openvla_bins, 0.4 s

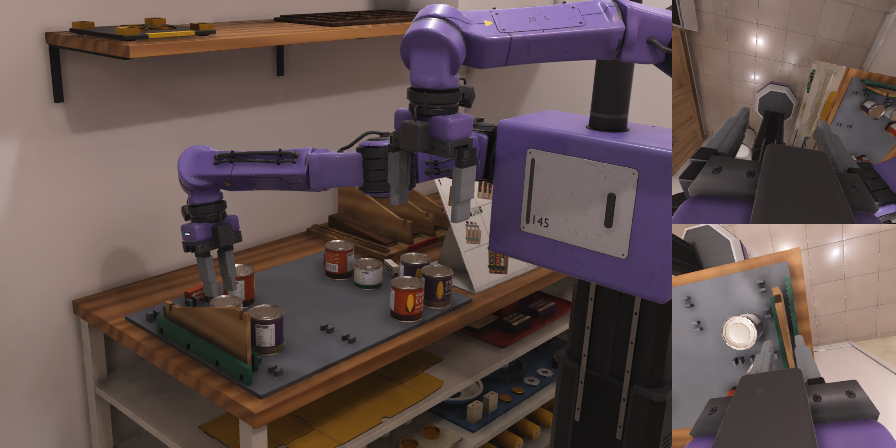R -207 112 1446, 14 98 17, -72 21 -66, 31. L 123 -27 1073, -1 95 32, -70 -23 68, 94. Base. Camera 1599, 1 -95 -31

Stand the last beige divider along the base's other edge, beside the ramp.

126 150 134 128 128 128 84 128 128 128 128 128 128 255 128 128 128
